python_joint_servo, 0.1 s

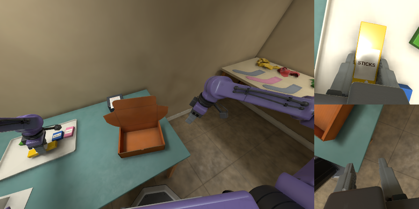R joints 137 67 51 123 -41 -86 24, 427 -216 202, 6 25 -97, 76 -64 -11, 40. L joints 134 40 -15 85 -38 -52 125, 437 607 38, -13 32 -94, 92 38 0, 39. Torso joints 681. Base. Camera 131 -9 638, 68 -8 -73, -12 -99 0
right.servo_j([2.398, 1.170, 0.882, 2.155, -0.724, -1.495, 0.416])
right.gripper.move(0.040)
left.servo_j([2.345, 0.694, -0.258, 1.480, -0.656, -0.909, 2.182])
left.gripper.move(0.039)
torso.move(0.681)
base.move(0.000, 0.000, 0.000)

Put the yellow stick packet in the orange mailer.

right.servo_j([2.396, 1.167, 0.882, 2.154, -0.724, -1.494, 0.416])
left.servo_j([2.416, 0.677, -0.287, 1.499, -0.622, -0.956, 2.167])
left.gripper.move(0.036)
